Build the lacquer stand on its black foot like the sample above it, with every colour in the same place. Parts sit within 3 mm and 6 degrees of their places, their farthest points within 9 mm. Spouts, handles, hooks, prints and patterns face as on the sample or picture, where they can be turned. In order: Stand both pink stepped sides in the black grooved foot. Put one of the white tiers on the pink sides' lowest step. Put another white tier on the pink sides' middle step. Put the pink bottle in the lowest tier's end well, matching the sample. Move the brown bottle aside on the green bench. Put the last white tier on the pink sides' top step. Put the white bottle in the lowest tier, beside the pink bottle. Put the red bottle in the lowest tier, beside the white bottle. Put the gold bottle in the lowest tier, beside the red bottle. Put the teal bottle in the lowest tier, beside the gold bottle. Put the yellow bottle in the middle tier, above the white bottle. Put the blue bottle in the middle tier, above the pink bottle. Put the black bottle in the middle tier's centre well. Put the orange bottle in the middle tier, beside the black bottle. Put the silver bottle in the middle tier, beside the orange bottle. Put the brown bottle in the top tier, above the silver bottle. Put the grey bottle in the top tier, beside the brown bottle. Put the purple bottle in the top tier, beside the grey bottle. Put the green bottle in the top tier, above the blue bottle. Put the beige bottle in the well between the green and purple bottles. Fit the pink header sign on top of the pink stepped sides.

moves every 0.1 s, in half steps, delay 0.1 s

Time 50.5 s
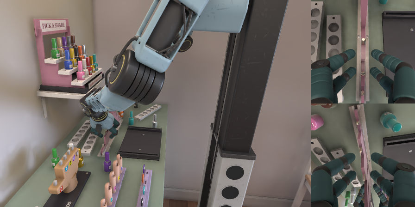C521 R460595478495597475598501482025t519479631i519521631m481521631r481479631e533516515 L456604440505582557600499492026t519521631i519479631m481479631r481521631e492522353

R498558492
R501538498
R503520497500498502500
hold
R501502498
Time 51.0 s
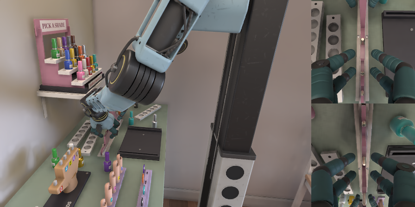C521 R459604477498597474600500493025t519479631i519521631m481521631r481479631e526519511 L457604440505582557600500492026t519521631i519479631m481479631r481521631e492522353

hold
hold
R502498500t500504500i500495500m500495500r500505500 L501498498t500495500i500505500m500505500r500495500
L499498496500498502500
Rt500505500i500494500m500494500r500506500 Lt500495500i500505500m500505500r500495500
Rt500505500i500494500m500494500r500506500 Lt500495500i500505500m500505500r500495500
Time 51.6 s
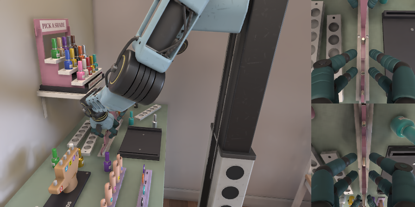C521 R459605477498597474600500493018t519483631i519517631m481517631r481483631e527519511 L456604439504582557600500492018t519517631i519483631m481483631r481517631e492522352

Rt500504500i500495500m500494500r500506500 L501498498500500500500t500495500i500505500m500505500r500495500
Rt500505500i500494500m500494500r500506500 Lt500495500i500505500m500505500r500495500
Rt500505500i500494500m500494500r500506500 Lt500495500i500505500m500505500r500495500
Rt500505500i500494500m500494500r500506500 Lt500495500i500505500m500505500r500495500
Rt500505500i500499499m500499499r500501499 L502500500t500494500i500505500m500505500r500495500
